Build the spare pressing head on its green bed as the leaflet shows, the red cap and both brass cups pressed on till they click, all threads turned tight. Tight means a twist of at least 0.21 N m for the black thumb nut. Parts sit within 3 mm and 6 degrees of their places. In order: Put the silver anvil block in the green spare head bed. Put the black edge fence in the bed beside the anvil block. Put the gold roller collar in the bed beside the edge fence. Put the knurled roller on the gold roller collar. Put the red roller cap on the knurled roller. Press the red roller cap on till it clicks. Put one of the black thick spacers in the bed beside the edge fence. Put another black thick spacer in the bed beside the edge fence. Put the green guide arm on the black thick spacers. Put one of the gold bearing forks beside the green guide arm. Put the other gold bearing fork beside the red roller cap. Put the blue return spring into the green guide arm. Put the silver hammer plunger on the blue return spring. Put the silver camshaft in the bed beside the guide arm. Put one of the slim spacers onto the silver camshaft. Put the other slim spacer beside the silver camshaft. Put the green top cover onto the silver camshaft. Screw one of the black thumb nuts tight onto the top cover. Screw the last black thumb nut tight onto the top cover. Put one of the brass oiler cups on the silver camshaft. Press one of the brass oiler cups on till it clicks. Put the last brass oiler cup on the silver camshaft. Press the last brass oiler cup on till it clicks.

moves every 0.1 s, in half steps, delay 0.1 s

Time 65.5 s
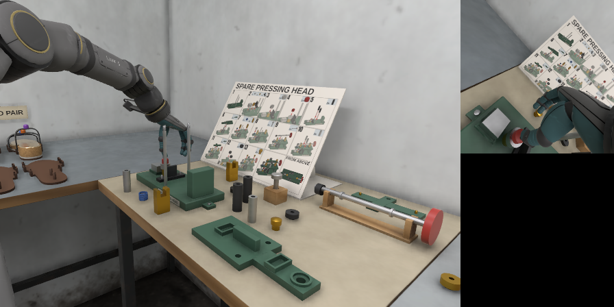C515 R464556454499600500576501565043t513512604i518567605m504567605e426494361

hold
hold
hold
hold
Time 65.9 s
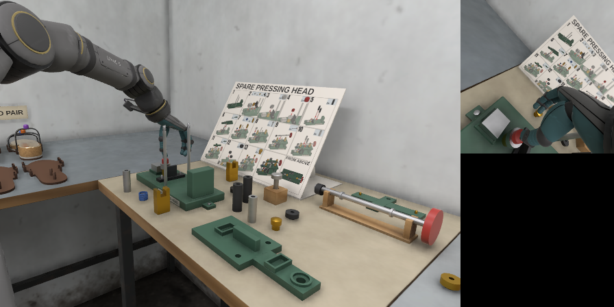C515 R464556454499600500576501565043t513511604i518567605m504567605e427495361

R503518501t501502501
R503508501
R503498501
R500484500
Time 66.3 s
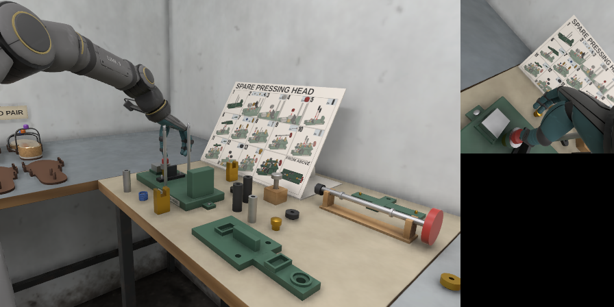C515 R465556454499600500576501565043t513511605i518567605m504567605e427494361

R502466499
R503444498
R512416493t499499500
R523396484
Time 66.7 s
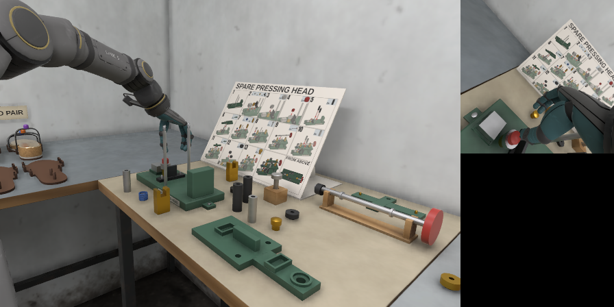C515 R465551454500600500576500565041t514513605i518567605m504567605e426492360

R545390471
R567402456
R590434440
R602464430
